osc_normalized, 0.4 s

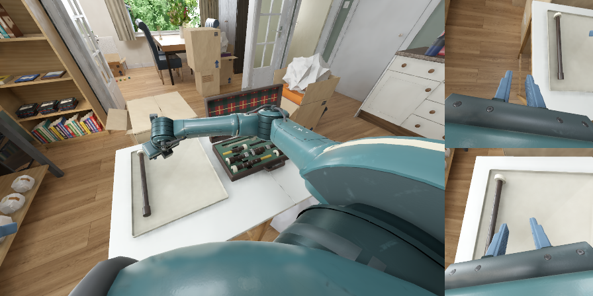R 581 -86 120, 56 9 -82, 16 -99 0, 40. L 432 257 219, 58 -19 -79, -32 -95 -1, 25. Base. Head -35 43. Camera 98 -47 539, 60 -41 -68, -57 -82 0

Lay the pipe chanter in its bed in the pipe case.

[0.077, 0.463, -0.023, 0.002, -0.010, -0.389, 0.27, 0.000, 0.000, 0.000, 0.000, 0.000, 0.000, 0.54, 0.000, 0.000, 0.000, 0.000, 0.000]
